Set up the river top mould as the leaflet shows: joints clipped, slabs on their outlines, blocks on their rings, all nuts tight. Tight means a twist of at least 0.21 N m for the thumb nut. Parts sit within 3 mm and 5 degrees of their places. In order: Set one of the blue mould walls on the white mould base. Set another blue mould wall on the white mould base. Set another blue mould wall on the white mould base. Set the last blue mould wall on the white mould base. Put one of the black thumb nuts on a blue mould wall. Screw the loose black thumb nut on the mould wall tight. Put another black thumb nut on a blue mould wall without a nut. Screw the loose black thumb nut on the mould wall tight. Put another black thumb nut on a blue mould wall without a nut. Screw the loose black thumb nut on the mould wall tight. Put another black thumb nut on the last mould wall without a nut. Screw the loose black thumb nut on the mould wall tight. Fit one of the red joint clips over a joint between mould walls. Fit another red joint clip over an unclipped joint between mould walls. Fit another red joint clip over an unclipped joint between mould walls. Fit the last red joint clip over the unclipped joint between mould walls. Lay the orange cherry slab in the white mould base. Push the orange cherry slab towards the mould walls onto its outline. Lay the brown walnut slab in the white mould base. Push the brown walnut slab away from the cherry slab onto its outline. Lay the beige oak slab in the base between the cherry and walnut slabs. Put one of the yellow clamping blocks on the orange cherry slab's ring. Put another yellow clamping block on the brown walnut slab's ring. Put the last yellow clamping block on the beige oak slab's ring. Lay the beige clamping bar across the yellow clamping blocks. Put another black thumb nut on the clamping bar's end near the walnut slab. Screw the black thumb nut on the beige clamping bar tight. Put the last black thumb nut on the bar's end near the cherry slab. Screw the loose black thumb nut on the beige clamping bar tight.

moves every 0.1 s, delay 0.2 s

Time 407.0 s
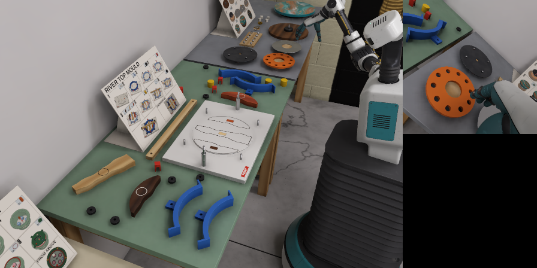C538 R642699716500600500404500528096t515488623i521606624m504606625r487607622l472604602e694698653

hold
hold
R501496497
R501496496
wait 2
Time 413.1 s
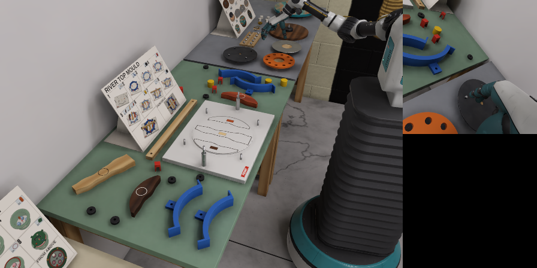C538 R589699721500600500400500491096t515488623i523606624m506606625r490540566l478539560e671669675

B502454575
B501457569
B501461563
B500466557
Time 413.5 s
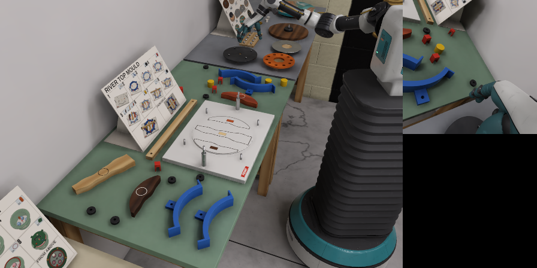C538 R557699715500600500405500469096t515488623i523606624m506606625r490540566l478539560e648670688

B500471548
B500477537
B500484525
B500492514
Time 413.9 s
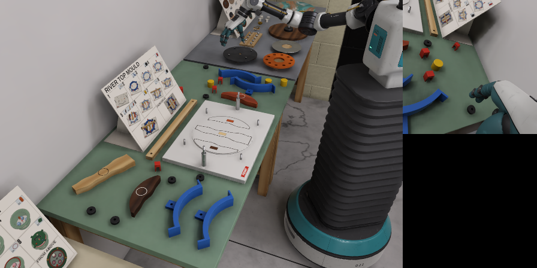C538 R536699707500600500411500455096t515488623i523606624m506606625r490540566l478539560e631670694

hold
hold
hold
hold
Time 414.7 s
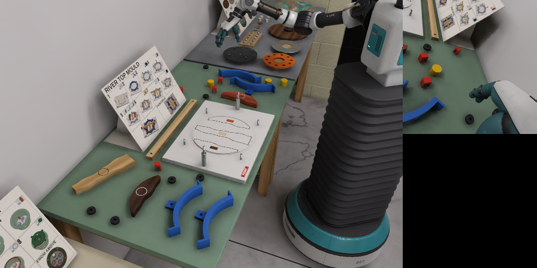C538 R534699705500600500411500454096t515488623i523606624m506606625r490540566l478539560e628669694

R508499491500492500500t500505501i501492501m500494500
R515501482500484500500t500512501i500485501m500488500
R523503472500474500500t500512501i500486501m500488500
R529505466500467501500t500513500i500489500m500488500
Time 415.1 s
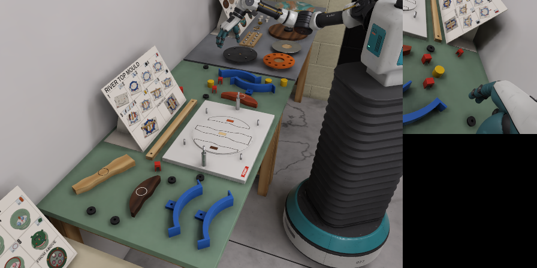C538 R536699702500600500416500445090t515493624i524597626m506600625r490540566l478539560e629669695

R531512462500464500500t500512500i500489500m500488500
R530521464499466500500t500513500i500489500m500488500
R521535472499475500500t500513500i500489500m500488500
R513543484499485500500t500511500i500489500m500488500
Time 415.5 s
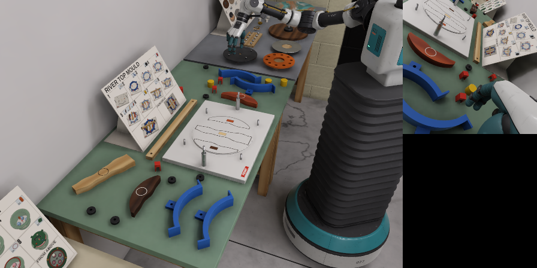C538 R547705689500600501449500414059t515509624i523582626m506585625r490540566l478539560e634671697

R506542492500493500500t500509500i500494500m500493500
R503531497t500502500i500496500m500495500
R502517499t500502500m500497500
R502506499i500498500
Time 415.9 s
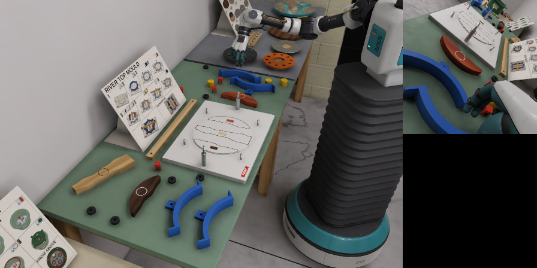C538 R550720685499600500461500408037t515521624i523572626m506574625r490540566l478539560e635678693

R501499499500500500500t500507499i500496499m500496499r500500498l500501498
R501498499t500502500i500499500m500499500r500500499l501500500
Ri500501500
Rr500500501l500500501
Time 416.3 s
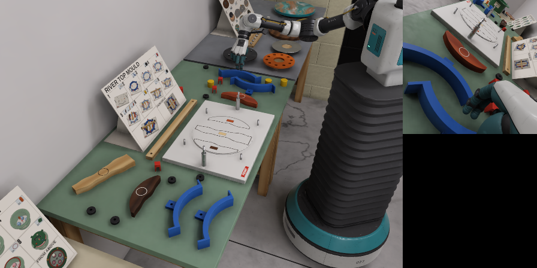C538 R550722685500600500461500408030t515524624i523569625m506570625r490540565l479539559e634679693

hold
Rt500499500
R501500499
R501502499
R501504499
R501504499
R501504499
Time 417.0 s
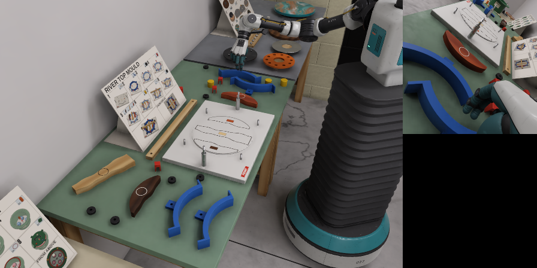C538 R550724685500600500461500408033t515522624i523571625m506571625r490540566l478539559e634679692

R501504499
R501504500
R501504500
R501503499
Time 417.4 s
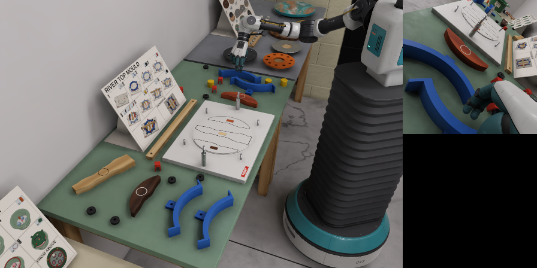C538 R550726685500600500461500408033t515522624i523571625m506571625r490540566l478539559e634680691

R501503499
R502504499
R502504499
R502504499
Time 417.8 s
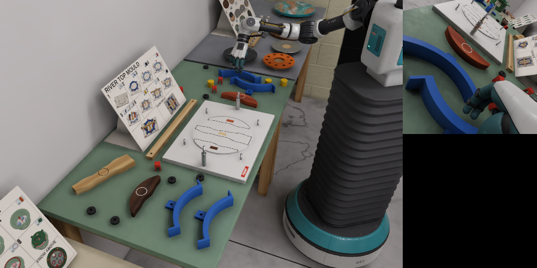C538 R550728685500600500461500408033t515522624i523571625m506571625r490540566l478539559e634681691

R501503499
R501502499
hold
R501498499
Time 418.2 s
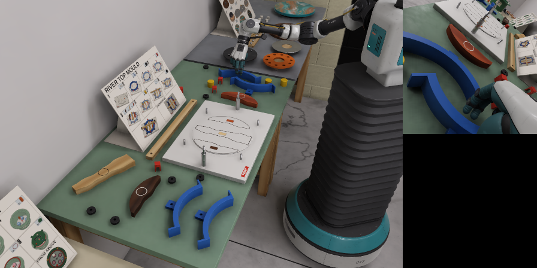C538 R550730685500600500461500408033t515522624i523571625m506571625r490540566l478539559e634682690

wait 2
Rt500505500i500495500m501495500
hold
Rt500505500i500495500m500495500
Rt500504500i500495500m500495500
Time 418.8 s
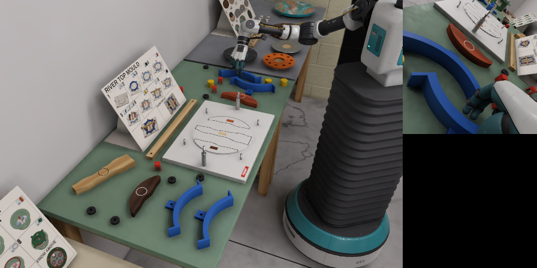C538 R550730685500600500461500408026t515526624i523567626m507567625r490540566l478539559e634682690

Rt500504500i500495500m500495500
Rt500504500i500494500m500495500
Rt500504500i500494500m500495500
Rt500504500i500494500m500495500
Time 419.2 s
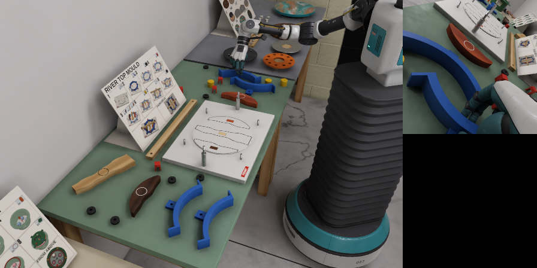C538 R550730685500600500461500408015t515531624i524561626m506561626r490540566l478539559e634682690

Rt500503499i500498499m500498499
Rt501512496i499495497m499495497r500501498l501500498
Rt502521492i498491496m499492495r500500497
Rt502523491i498489496m499490495r500500497l501500497
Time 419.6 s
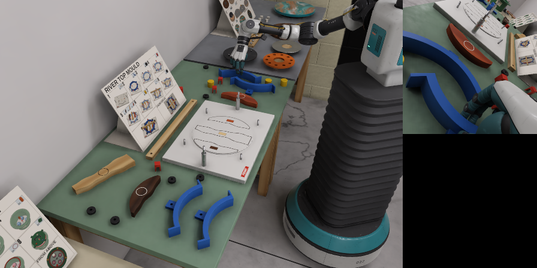C538 R550730685500600500461500408013t515531624i524559625m506559625r490540566l479539559e634682690

R501491499t502522492r500500497
R501480499r500500497l500500498
R501465499r500500497l500500498
R501453499r500500497l500501498
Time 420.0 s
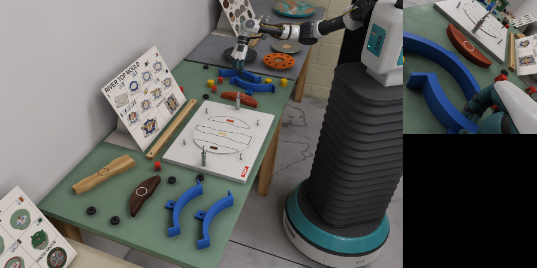C538 R550728685500600500461500408011t515533624i524559625m506559625r490540562l479539556e634681691

R501445498500501500500
R501443495500502500500r500501497l500501498
R501448486500508500500
R500458472500517500500
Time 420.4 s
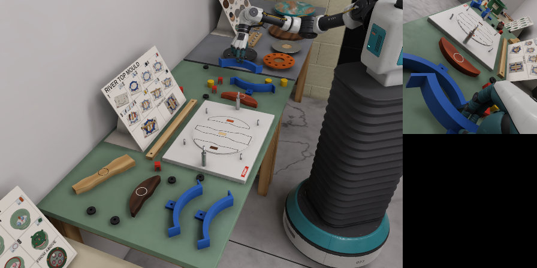C538 R550709684500600500460500408011t515533624i524559625m506559625r490540559l479540554e634673696

R500472458499524499500i498489496r499501499l500501498
R500485451499528500500
R500494453499527500500
R499498462500522500500r500501499
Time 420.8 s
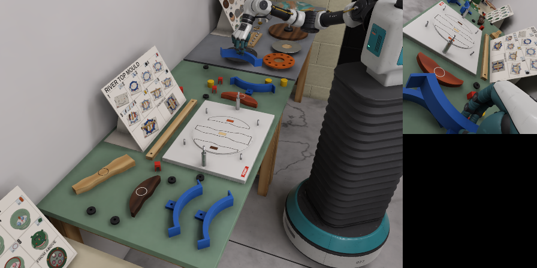C538 R549697668500600501432500426011t515533624i524559625m506559625r490542557l478542551e638672700

R499498475500515500500
R500498488
hold
hold
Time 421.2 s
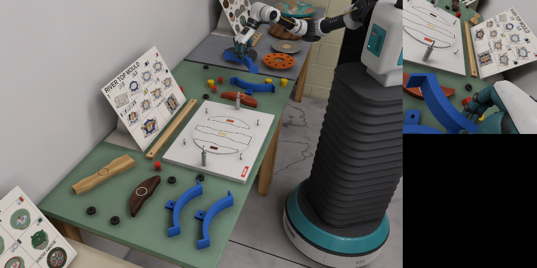C538 R549697660500600500420500439011t515533624i524559625m506559625r490542556l478542551e638680694

R501498499
hold
B500503503
B500514510
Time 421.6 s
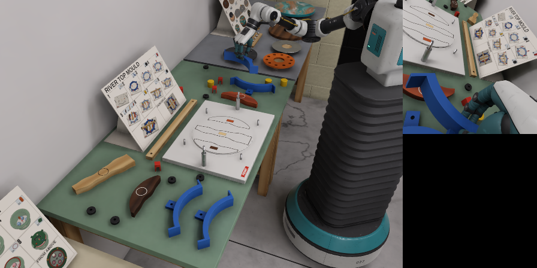C538 R549697660500600500420500439011t515533624i524559625m506559625r490542556l478542551e638681694

B500528520
B500542530
B500553539
B499559543
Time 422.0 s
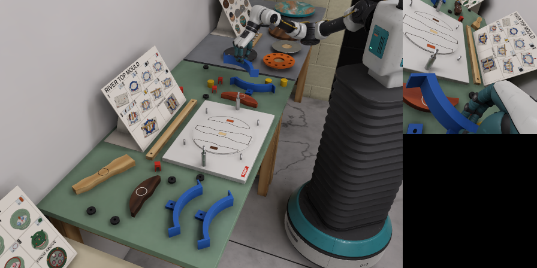C538 R548697638500600500425500434011t515533624i524559625m506559625r490542556l478542551e635681680

B499561545
B499559544
B500553539
B500543531
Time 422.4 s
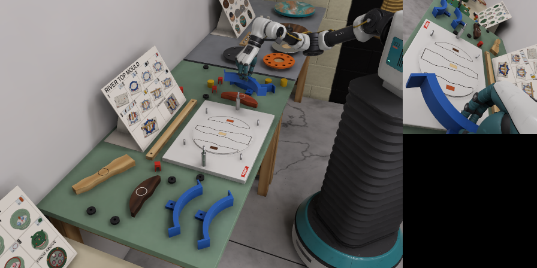C538 R549697598500600501433500426011t515533624i524559625m506559625r490542556l478542551e630681649

B500530522
B500515512
R500499503499500500500
hold
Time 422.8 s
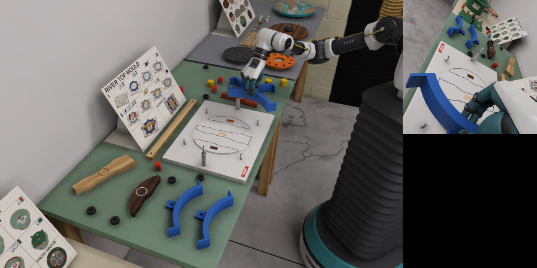C538 R552697575500600501438501421011t515533624i524559625m506559625r490542556l478542551e629680632

hold
hold
hold
R503498492500508501500
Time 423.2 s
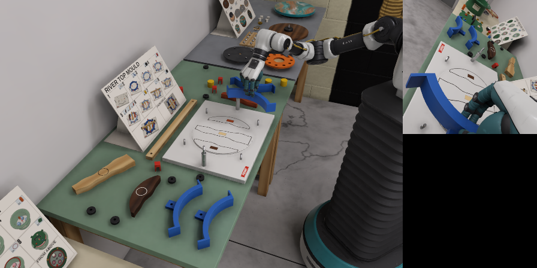C538 R551697577500600500438500421011t515533624i524559625m506559625r490542556l478542551e629680631

R503500490500516501500
R504505485499525501500
R505510481499530501500
R505522480499530501500
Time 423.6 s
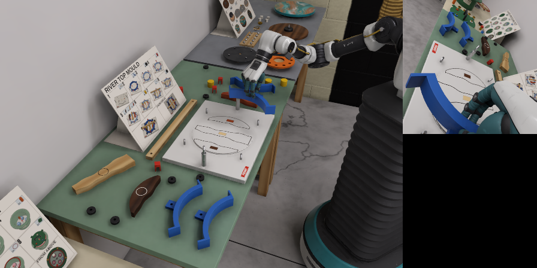C538 R552698573499600499425499434011t515533624i524559625m506559625r490542556l478542551e631686627

R505532482500525501500
R504535489500515501500
R503529496
R501517501
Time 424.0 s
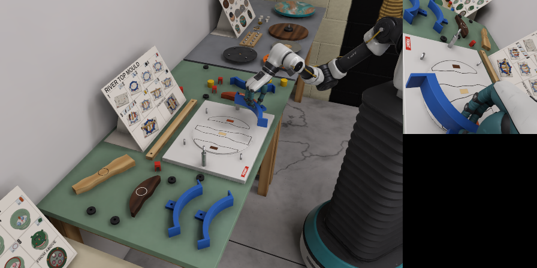C538 R553711566497600498407497463011t515533624i524559625m506559625r490542556l478542551e638703608

hold
hold
hold
hold
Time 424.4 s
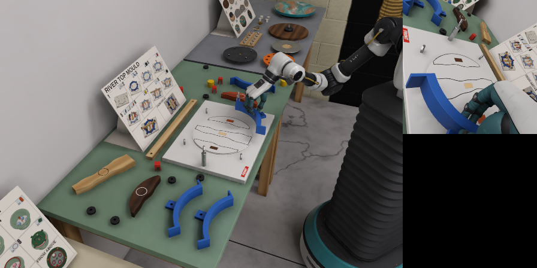C538 R553714567497600498407497463011t515533624i524559625m506559625r490542556l478542551e640704607

hold
R501497499
R500497499
hold
hold
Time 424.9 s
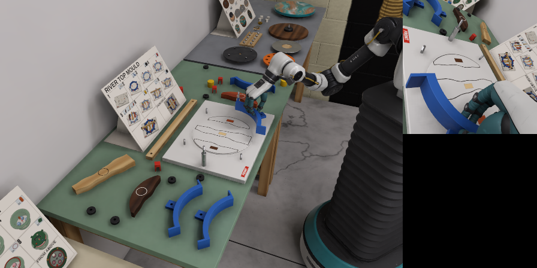C538 R553714567497600498407497463011t515533624i524559625m506559625r490542556l478542551e640705607

hold
R501499500
R501501501
R501503502
R500504501500501500500
